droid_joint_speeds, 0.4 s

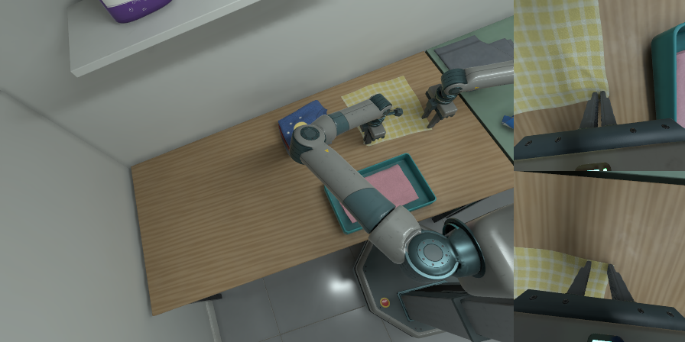R joints 81 33 -100 101 -102 76 -19, 586 -149 22, 0 0 -100, -100 0 0, 39. L joints 86 27 -109 98 83 -70 -17, 587 111 14, 0 0 -100, -100 1 0, 7. Torso joints 721. Base. Camera 74 494 1207, 40 9 -91, -24 -95 -20

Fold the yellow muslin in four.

[-0.03, -0.01, -0.01, -0.03, -0.03, -0.03, -0.01, 0.72, 0.00, 0.00, 0.00, 0.00, 0.00, 0.00, 0.00, 0.96, 0.000, 0.000, 0.000, 0.000]
